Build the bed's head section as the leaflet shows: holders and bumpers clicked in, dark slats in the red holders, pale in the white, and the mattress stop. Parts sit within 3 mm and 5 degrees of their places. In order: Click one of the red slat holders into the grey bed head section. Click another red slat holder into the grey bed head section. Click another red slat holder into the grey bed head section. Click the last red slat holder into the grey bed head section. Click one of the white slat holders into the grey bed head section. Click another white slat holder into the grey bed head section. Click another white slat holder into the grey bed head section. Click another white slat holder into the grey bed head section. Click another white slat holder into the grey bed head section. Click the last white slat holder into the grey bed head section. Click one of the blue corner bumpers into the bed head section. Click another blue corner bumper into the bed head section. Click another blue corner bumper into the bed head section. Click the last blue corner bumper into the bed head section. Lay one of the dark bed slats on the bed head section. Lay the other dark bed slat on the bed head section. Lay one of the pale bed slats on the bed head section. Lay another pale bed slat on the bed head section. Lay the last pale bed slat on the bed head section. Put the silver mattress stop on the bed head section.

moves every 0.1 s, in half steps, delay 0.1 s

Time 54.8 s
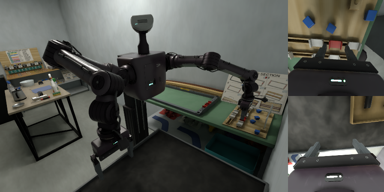C523 R471602338500600500427500432110e421511391 L665648461500600500428500431060e597545462

hold
L498506504
L500514506
L500520504
L498522502500500500460
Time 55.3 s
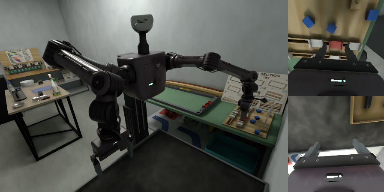C523 R471602338500600500427500432110e421511391 L665650461500600500428500431060e598547463

L498516504500500500460
L500506504500500500460
hold
L498500502500500500460
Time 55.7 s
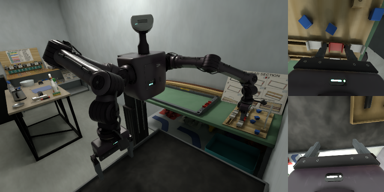C523 R471602338500600500427500432110e421511391 L665653461500600500428500431055e598549463

L498500502500500500490
L500500502500500500490
L500500502500500500490
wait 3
L498488504
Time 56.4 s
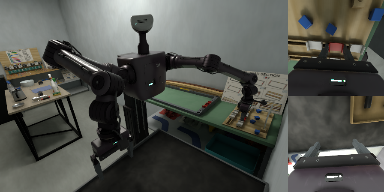C523 R471602338500600500427500432110e421511391 L665653461500600500428500430046e599549463

L498474504
L498454504
L495442508
L490446523
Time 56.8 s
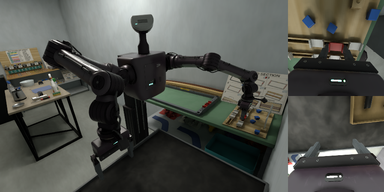C523 R471602338500600500427500432110e421511391 L665648462500600500428500430046e597545462

L481462541
L473480564e487480493
L462494585e487484493
L453498604
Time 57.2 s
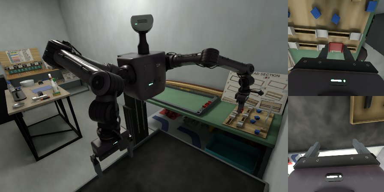C523 R471602338500600500427500432110e421511391 L661639470500600500428500430046e594539460

L446498614
L442500616
L440500617
L438500615
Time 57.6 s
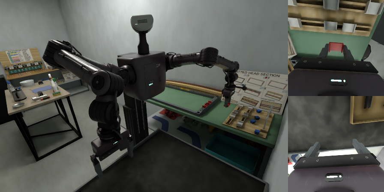C523 R471602338500600500427500432110e421511391 L649639494500600500428500431046e593538459

L434500613
L432500611e530512526
L432500611e539506539
L430500611e546486557
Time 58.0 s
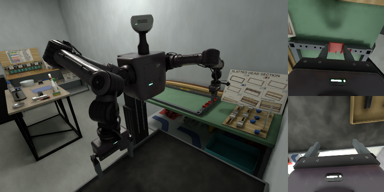C523 R471602338500600500427500432110e421511391 L635639519500600500428500431046e598541464

L426500610500502500500e546488561
L423500606e547510567
L421500604e547514575
L421500602e545494593
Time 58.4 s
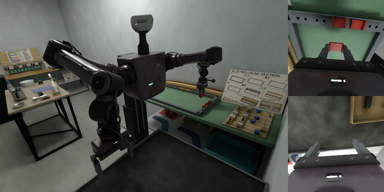C523 R471602339500600500427500432110e421511391 L619639543500600500428500431046e609540478

L417500600e540498603
L415498600e532502612
L415498598502500502500e521496619
L413500595e511504620
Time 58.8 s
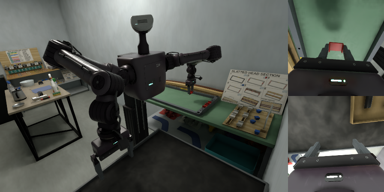C523 R471602339500600500427500432110e421511391 L601639565500600500428500431046e618540502

L408500593e501516622
L408500593e487506627
L406500589e473508628
L402500585e466524617
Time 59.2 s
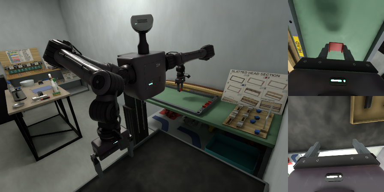C523 R471602339500600500427500432110e421511391 L581639586500600501427500431046e618541530

L402498585
L402498583
L400498581
L397500580
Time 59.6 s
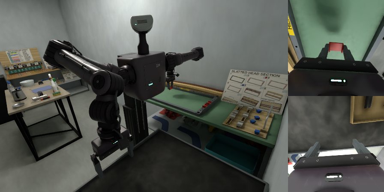C523 R471602339500600500427500432110e422511391 L559639605499600500427500431046e608548556

L395500578
L393500576
L393498574e399516573
L391500570500502500500e390504564
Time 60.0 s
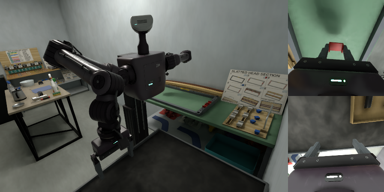C523 R471602339500600500427500432110e422511391 L533639625499600500427500431046e584555580

L391500568e382490557
L398500561e381482545
L408498555e386476528
L427502541e403478515
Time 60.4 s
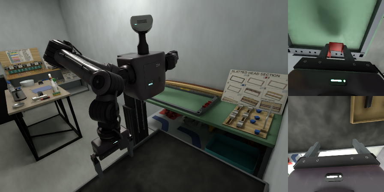C523 R471602339500600500427500432110e422511391 L513639638500600500427499432046e563553589

L448508532e424494509
L471518518e452506503
L488526507
L496524504
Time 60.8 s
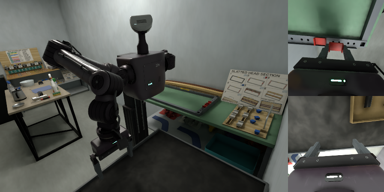C523 R470602339500600500427500432110e422511391 L500641645500600500427500432046e546551591

L500518502
hold
L500502498
hold
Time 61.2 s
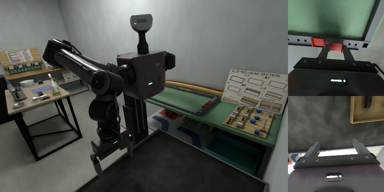C523 R470602339500600500427500432110e422510390 L500645646500600500427500432046e544553591

hold
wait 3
L502498498
hold
hold
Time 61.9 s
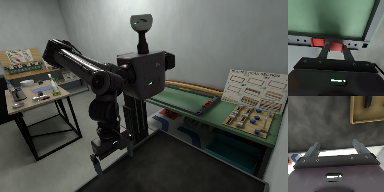C523 R470602339500600500427500432110e422510390 L500645645500600500427500432046e544553591

L500500500
hold
L500506500
L502514500
L502518500
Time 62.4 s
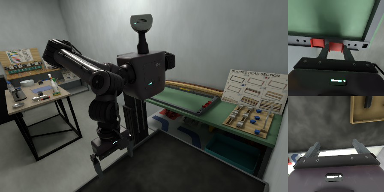C523 R470602339500600500427500432110e422510390 L500646645499600500427500432046e544553591

L500516500
L500514500
L500516500
L500518500
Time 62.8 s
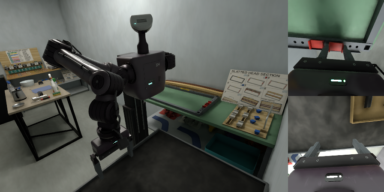C523 R470602339500600500427500432110e422510390 L500649645499600500427500432046e543555591

L500524500
L502526500
L502524502
L502512502
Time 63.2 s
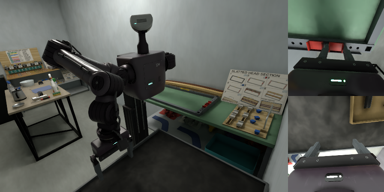C523 R470602338500600501427500432110e422510390 L500651645499600501427500432046e542557591

L502502502
L502496502
hold
hold
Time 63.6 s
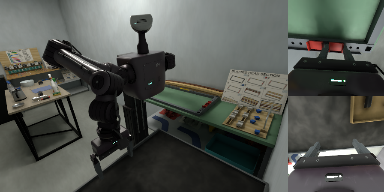C523 R470602339500600500427500432110e422511390 L500651645500600500427500432046e543556591

hold
L502496500502500500511
hold
hold
hold
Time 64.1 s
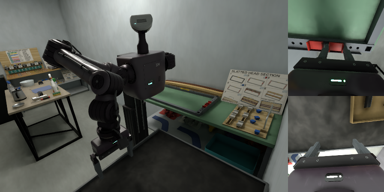C523 R470602339500600500427500432110e422510391 L500651645500600501427500432048e543556591

L500498500
hold
L500494500
L502484500
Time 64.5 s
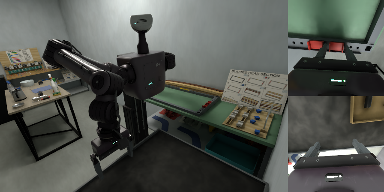C523 R470602339500600500427500432110e422510390 L500651645500600501427500432057e543556591

L502474498
L504468496
L515470489498500500503
L532484478
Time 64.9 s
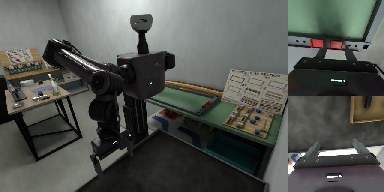C523 R470602339500600500427500432110e422510390 L500644645500600501427500432057e547553591

L551494462498500498500
L571498449
L586500438498500498500
L597502431496500498500
